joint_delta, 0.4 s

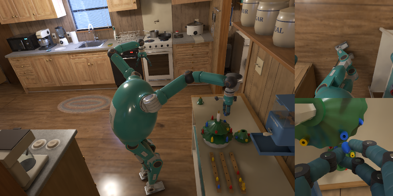R joints 128 12 102 85 75 98 50, 497 -440 202, 0 0 -100, 51 86 0, 0, tips 0 -6 144, 12 14 147, -12 -1 143. L joints 76 146 -54 111 -52 93 -32, 237 525 269, 0 0 -100, 89 -46 0, 126, tips 0 75 145, 12 -74 147, -12 -74 147. Torso joints 435. Base. Camera -233 -1244 1000, 21 82 -53, 94 -32 -12

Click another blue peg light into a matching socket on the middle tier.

R498503503496501501501501t500519489i500477489m500490494
